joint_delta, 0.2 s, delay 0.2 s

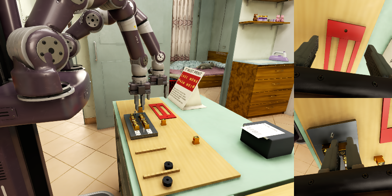R joints -41 33 34 87 -1 28 131, 364 70 72, 0 -1 -100, 100 0 0, 17. L joints 1 49 8 94 -1 30 -90, 495 200 74, -1 0 -100, 100 1 -1, 94. Torso joints 691. Base. Camera 204 -662 375, 25 91 -32, 97 -26 0

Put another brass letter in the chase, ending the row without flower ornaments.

R505504505501501489493483 L500499500501500499500501 B500500500
